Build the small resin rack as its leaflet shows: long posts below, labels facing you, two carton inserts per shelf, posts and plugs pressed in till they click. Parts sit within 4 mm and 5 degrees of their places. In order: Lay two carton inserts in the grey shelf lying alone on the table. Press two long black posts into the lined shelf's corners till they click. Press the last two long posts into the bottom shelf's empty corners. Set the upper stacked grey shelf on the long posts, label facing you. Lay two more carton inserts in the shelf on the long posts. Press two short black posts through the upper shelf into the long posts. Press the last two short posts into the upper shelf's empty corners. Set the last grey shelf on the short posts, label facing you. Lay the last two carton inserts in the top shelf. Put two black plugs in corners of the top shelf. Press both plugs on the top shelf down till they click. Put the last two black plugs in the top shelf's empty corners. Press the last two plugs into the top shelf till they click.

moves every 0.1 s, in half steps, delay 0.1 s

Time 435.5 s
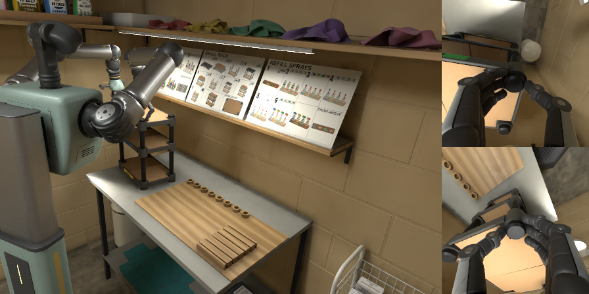C521 R410606614498600508404500472033t500475644i523520646m500525647r477523646e455521548 L363605676505600506431500573032t500523644i523480645m500474646r477480645e315530610

R499490497t500505499e488490496 L503492495t500487496i500503500r500502500
L503492495t500489497m500514497r500501501
R500494496t500507498i500499499r500499500 Lt500491497i500501500m500511498r500499501
Rm500493498 Lt500492498i500499500m500509498r500498501
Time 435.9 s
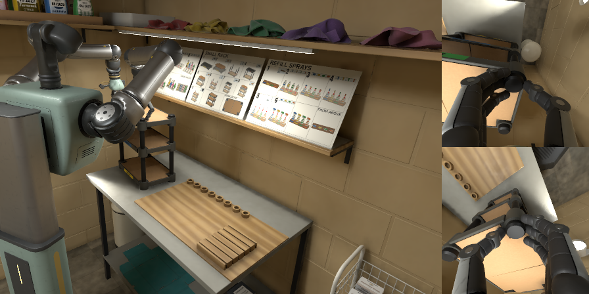C521 R410605614498600508404500472033t500474645i523518646m500525647r477521646e454520547 L363605676505600505431500573031t500522644i523483644m500474647r477484644e316530609

Ri500499500r500499500 Lt500496499i500498501m500507499r500496501
Rt500507498i500499500m500492498r500499500 Lt500499500i500496501m500506499r500495501
R499500497 L500502496t500499500
R499502497 L500504496t500499500i500497501r500497501
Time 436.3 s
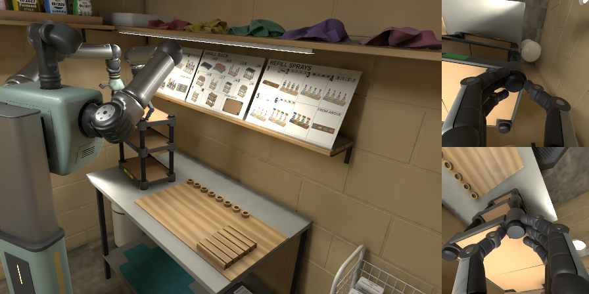C521 R410605614498600508404500471033t500475644i523517645m500525647r477520646e454520546 L363604676505600506431500573032t500523644i523481645m500473647r477481645e316530609

Rt500506499m500493498
Rt500505499
R502498496i500500501r500501500 Lt500497499
Rt500504499m500494498 Lt500496499m500506499r500501500
Ri500501500
Rt500503500i500501500m500494499
Rr500501501 L498496495
hold
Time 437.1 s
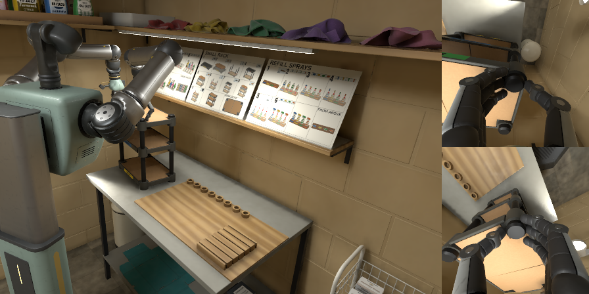C521 R410606614498600508404500471033t500475645i523518646m500526647r477521646e454520547 L363605675505600506431500573033t500524645i523478646m500474647r477479646e316530609

hold
Rt500502499i500501500m500495499 Lt500498499r500499500
Rt500501500m500497500 Lt500499500m500503499
Rt500499500i500499500m500500499 Lt500501500m500499500r500499500
Ri500501500m500501500r500501500 Li500499500
Rt500499500 Lt500501500m500499500r500499500
Rt500499500i500502500m500501500r500502500 Lt500501500i500498500m500499500
Rt500498500i500502500m500502500r500502500 Lt500502500i500497500m500498500r500498500
Rt500495500i500506500m500505500r500506500 Lt500505500i500494500m500495500r500494500
Rt500492500i500511500m500506499r500508500 Lt500507500i500492500m500494499r500491500
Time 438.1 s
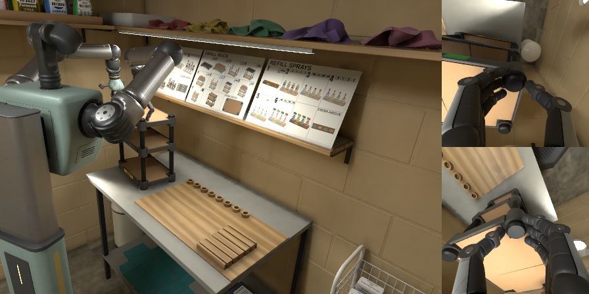C521 R410606614498600508404500472038t500473645i523520646m500528648r477524647e454520547 L363605675505600506431500573037t500526645i523476646m500471647r477477646e315530609

Rt500494500i500511500m500504499r500508500 Lm500497499
Rr500505500
Lt500503500i500498500r500497500
Rm500499500
